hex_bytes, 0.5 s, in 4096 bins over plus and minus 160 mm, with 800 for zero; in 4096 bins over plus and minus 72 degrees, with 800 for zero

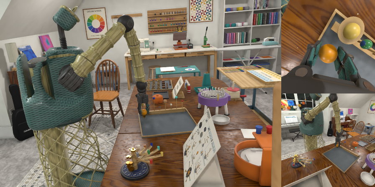R -29 734 1707, 1 100 0, 94 -1 34, 49. Base. Camera 1560, -2 32 95, 100 8 0

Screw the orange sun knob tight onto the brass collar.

43371366C7FD7FF75EA61800800800
